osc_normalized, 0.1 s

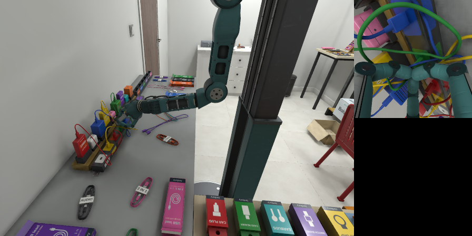R 524 -39 61, 73 9 -68, -45 81 -38, 1, tips 0 -10 135, 6 3 134, -9 5 136. Base. Camera 210 721 580, 3 -85 -53, -100 -4 1

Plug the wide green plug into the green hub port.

[-0.010, 0.001, 0.001, 0.000, 0.000, 0.000, 0.77, 0.000, -0.010, 0.005, 0.000, 0.000, 0.000, -0.007, 0.007, -0.002, 0.000, 0.000, 0.000]
